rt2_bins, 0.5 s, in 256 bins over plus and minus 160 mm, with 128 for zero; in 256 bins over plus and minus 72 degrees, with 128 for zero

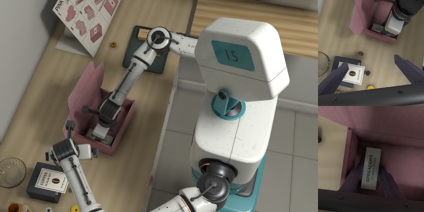R 526 -6 839, 24 -1 -97, -7 -100 0, 49. L 526 175 1019, 15 -34 -93, -91 -41 0, 128. Base. Camera 83 718 2399, 14 -51 -85, -95 -30 2

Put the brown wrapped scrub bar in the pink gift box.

0 128 125 186 128 128 128 111 128 128 128 128 128 128 0 128 128 128
